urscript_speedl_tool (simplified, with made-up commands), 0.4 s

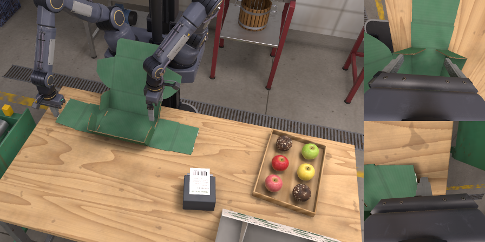R -551 1231 1053, 0 100 0, -97 0 25, 0. L -86 1114 991, 0 100 -3, -25 -3 -97, 109. Base. Camera 1246, 2 77 64, 100 -2 0

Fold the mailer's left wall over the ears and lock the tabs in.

right: speedl(in_tool([0.000, 0.000, 0.000, 0.00, 0.00, 0.00]), a=5)
right: rq_move(254)
left: speedl(in_tool([0.002, 0.001, 0.012, -0.01, 0.00, 0.00]), a=5)
left: rq_move(3)
set_base([0.000, 0.000, 0.000])
